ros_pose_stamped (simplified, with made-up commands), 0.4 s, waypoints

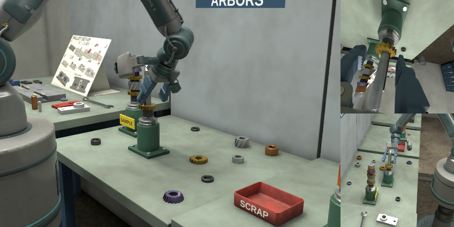R 480 120 191, -19 62 -76, -98 -19 9, 70. Base. Camera -21 -1020 473, 45 85 -26, 88 -47 0
pose: {position: {x: 0.4799, y: 0.1204, z: 0.1906}, orientation: {x: -0.713, y: 0.610, z: 0.292, w: 0.186}}
gripper: {position: 0.0700}
base: {forward: 0.0000, left: 0.0000, turn_left: 0.000}

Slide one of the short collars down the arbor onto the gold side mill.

pose: {position: {x: 0.5464, y: 0.0874, z: 0.2087}, orientation: {x: -0.704, y: 0.602, z: 0.317, w: 0.207}}
gripper: {position: 0.0490}
base: {forward: 0.0001, left: -0.0001, turn_left: 0.000}
